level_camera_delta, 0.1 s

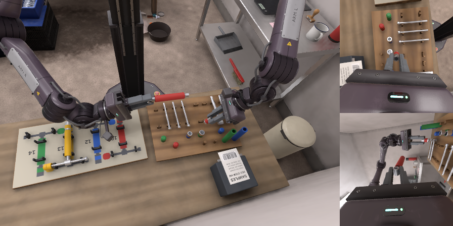R -10 510 324, 95 -20 23, 20 98 5, 17. L 225 607 319, -48 88 -6, -5 5 100, 15. Base. Camera 1522, 10 87 48, 99 -11 0

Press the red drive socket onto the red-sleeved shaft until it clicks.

R500500500500500499483 L491475511496495535485 B500500500
